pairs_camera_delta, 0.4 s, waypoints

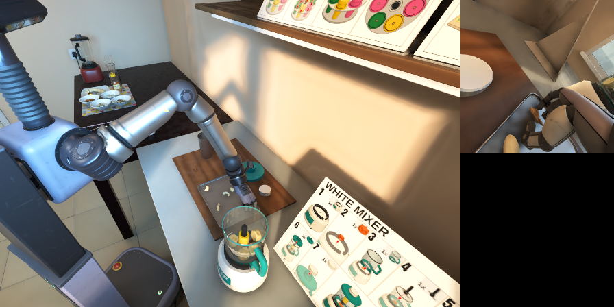R 69 212 884, 1 78 62, 53 53 -67, 15, tips 14 20 90, 14 59 91, 5 36 62, -8 34 55. Base. Camera 726, -1 -78 -62

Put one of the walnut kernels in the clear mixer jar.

position x=+0 y=+0 z=+1 rotation rx=-0.1 ry=-1.3 rz=-1.0 grip=-8 thumb thumb_x=+0 thumb_y=+5 thumb_z=+0 index index_x=+0 index_y=-7 index_z=+1 middle middle_x=+0 middle_y=+0 middle_z=-1 ring ring_x=+0 ring_y=+0 ring_z=-1 | base forward=+0 left=+0 turn_left=+0.0
